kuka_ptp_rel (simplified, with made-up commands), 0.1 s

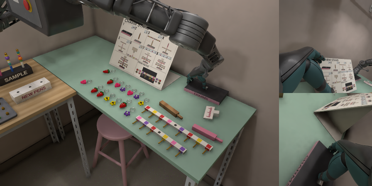R joints 56 57 -93 65 -59 38 68, 536 -411 30, 32 -21 -92, 1 98 -22, 78, tips 15 22 126, 21 115 120, 3 116 123, -14 109 119. L joints -52 4 40 140 109 -69 -29, 242 266 314, 15 -83 -53, -92 8 -38, 96, tips 15 12 123, 21 -106 124, 4 -106 125, -13 -107 122. Torso joints 496. Base. Camera -386 -845 724, 57 55 -61, 69 -72 0

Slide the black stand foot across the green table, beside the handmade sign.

R: PTP_REL {A1 -0.15, A2 -0.17, A3 0.01, A4 0.26, A5 -0.19, A6 -0.30, A7 0.37}
R: GRIP(94.3)
R: SET_thumb({thumb_x 0.5, thumb_y -3.8, thumb_z -2.2})
R: SET_index({index_x -0.2, index_y -3.2, index_z 0.1})
R: SET_middle({middle_x 0.2, middle_y -3.0, middle_z -0.8})
R: SET_ring({ring_x 0.2, ring_y -1.5, ring_z 0.5})
L: PTP_REL {A1 0.09, A2 0.25, A3 0.50, A4 -0.19, A5 0.32, A6 -0.20, A7 0.06}
SET_base({forward 0.0, left -0.2, turn_left -0.09})
